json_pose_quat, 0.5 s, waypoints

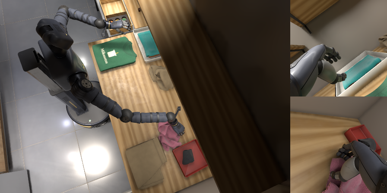R 577 -705 777, 1 -2 -100, 44 -90 2, 51, tips 15 12 124, 21 78 125, 4 78 125, -13 78 122, -28 80 109. L 561 173 952, 63 -32 -71, -64 31 -71, 45, tips 15 -17 125, 21 -77 125, 4 -77 125, -13 -78 122, -28 -80 109. Base. Camera 172 -705 2136, 21 25 -95, 88 -47 7
{"right": {"position": [0.577, -0.705, 0.777], "rotation": [0.009, 0.974, 0.228, 0.002], "gripper": 0.051, "thumb": [0.015, 0.012, 0.124], "index": [0.021, 0.078, 0.125], "middle": [0.004, 0.078, 0.125], "ring": [-0.013, 0.078, 0.122], "little": [-0.028, 0.080, 0.109]}, "left": {"position": [0.561, 0.173, 0.952], "rotation": [0.199, -0.489, 0.784, -0.326], "gripper": 0.045, "thumb": [0.015, -0.017, 0.125], "index": [0.021, -0.077, 0.125], "middle": [0.004, -0.077, 0.125], "ring": [-0.013, -0.078, 0.122], "little": [-0.028, -0.080, 0.109]}, "base": [0.000, 0.000, 0.000]}

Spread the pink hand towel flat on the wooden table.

{"right": {"position": [0.576, -0.705, 0.775], "gripper": 0.000, "thumb": [0.019, 0.059, 0.111], "index": [0.020, 0.054, 0.120], "middle": [0.004, 0.064, 0.122], "ring": [-0.013, 0.070, 0.121], "little": [-0.028, 0.071, 0.109]}, "left": {"gripper": 0.046, "thumb": [0.015, -0.016, 0.125], "middle": [0.004, -0.076, 0.125]}}
